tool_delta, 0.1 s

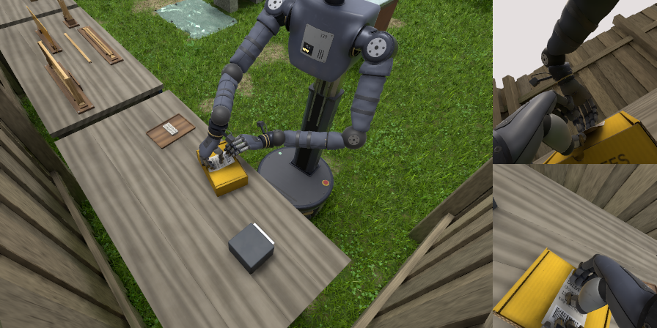R -110 921 712, 29 96 3, -84 27 -47, 21, tips 15 28 124, 21 64 126, 4 64 125, -12 66 122, -27 68 109. L -58 900 761, -81 46 -37, 39 89 25, 31, tips 14 -20 124, 21 -66 125, 3 -67 126, -12 -67 121, -27 -69 109. Base. Camera 1005, 1 79 61, 100 -1 0

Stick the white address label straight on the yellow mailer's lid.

R498501507501500500507t500499500i501506501m500507503r500501500l500500500 L500500500500500500499t501499500i500500500m501500499r500500500l500500500 B500500500
